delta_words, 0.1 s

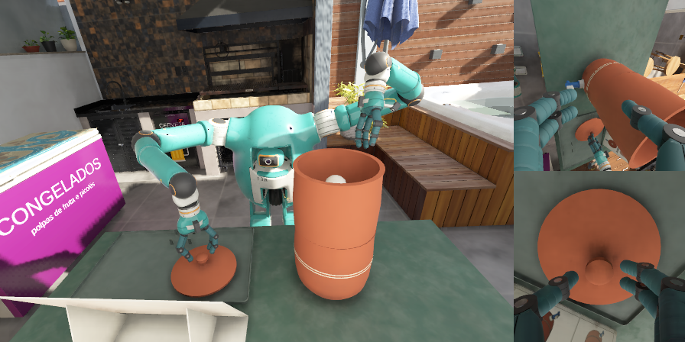R -222 557 591, 3 100 -5, 84 0 54, 50, tips 0 -34 146, 12 33 147, -12 33 147. L 311 283 720, -20 88 -43, 1 -44 -90, 53, tips 0 36 146, 12 -35 147, -12 -34 146. Base. Camera 639, -4 44 90, 100 8 0

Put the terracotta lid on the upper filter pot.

R right 1 down 12 open 1t500500500i500500500m500501500 L open 1t500499500i500500500m500500500 B500500500
